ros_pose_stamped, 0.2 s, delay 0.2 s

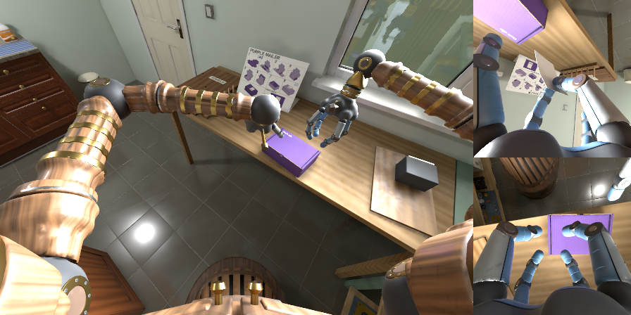R 619 -348 1036, -23 26 -94, 97 -2 -25, 62, tips 0 -41 179, 41 0 179, 0 41 179, -41 0 179. L 695 -93 1077, 72 -6 -69, -53 59 -61, 0, tips 0 15 178, 123 0 174, 0 -2 176, -123 0 173. Base. Head 0 52. Camera 111 -3 1558, 61 0 -79, 0 -100 0
right_pose: {position: {x: 0.6186, y: -0.3485, z: 1.0359}, orientation: {x: -0.715, y: -0.677, z: -0.004, w: 0.177}}
right_gripper: {position: 0.0621}
right_thumb: {thumb_x: 0.0000, thumb_y: -0.0412, thumb_z: 0.1792}
right_index: {index_x: 0.0408, index_y: -0.0002, index_z: 0.1789}
right_middle: {middle_x: 0.0003, middle_y: 0.0406, middle_z: 0.1790}
right_ring: {ring_x: -0.0411, ring_y: -0.0004, ring_z: 0.1786}
left_pose: {position: {x: 0.6953, y: -0.0926, z: 1.0766}, orientation: {x: -0.405, y: 0.824, z: -0.202, w: 0.340}}
left_gripper: {position: 0.0000}
left_thumb: {thumb_x: 0.0000, thumb_y: 0.0147, thumb_z: 0.1779}
left_index: {index_x: 0.1228, index_y: 0.0000, index_z: 0.1736}
left_middle: {middle_x: -0.0003, middle_y: -0.0018, middle_z: 0.1758}
left_ring: {ring_x: -0.1233, ring_y: -0.0001, ring_z: 0.1731}
base: {forward: 0.0000, left: 0.0000, turn_left: 0.000}
head: {pan: -0.001, tilt: 0.907}

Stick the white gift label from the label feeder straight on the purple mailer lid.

right_pose: {position: {x: 0.7008, y: -0.3474, z: 1.0051}, orientation: {x: -0.711, y: -0.681, z: -0.001, w: 0.175}}
right_index: {index_x: 0.0411, index_y: -0.0003, index_z: 0.1790}
right_middle: {middle_x: 0.0001, middle_y: 0.0413, middle_z: 0.1784}
right_ring: {ring_x: -0.0410, ring_y: -0.0002, ring_z: 0.1789}
left_pose: {position: {x: 0.6542, y: -0.1860, z: 1.0331}, orientation: {x: -0.426, y: 0.732, z: -0.368, w: 0.383}}
left_thumb: {thumb_x: 0.0000, thumb_y: 0.0088, thumb_z: 0.1749}
left_index: {index_x: 0.1175, index_y: 0.0000, index_z: 0.1757}
left_middle: {middle_x: -0.0003, middle_y: 0.0065, middle_z: 0.1709}
left_ring: {ring_x: -0.1183, ring_y: -0.0001, ring_z: 0.1762}
base: {forward: -0.0001, left: 0.0000, turn_left: 0.000}
head: {pan: -0.003, tilt: 0.907}
